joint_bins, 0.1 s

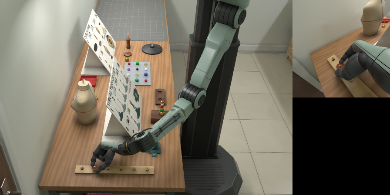R joints 43 30 58 -53 -64 133, 496 -606 28, 40 -59 -71, -83 -56 0, 12, tips 20 33 149, 21 77 150, 8 52 81, -13 49 72. Torso joints 649. Base. Camera 1485 -431 1163, -79 3 -61, 3 100 2

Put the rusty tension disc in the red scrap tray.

128 128 132 129 126 125 0 128 128 128 128 128 128 128 128 128 128 128 128 128 128 128 128
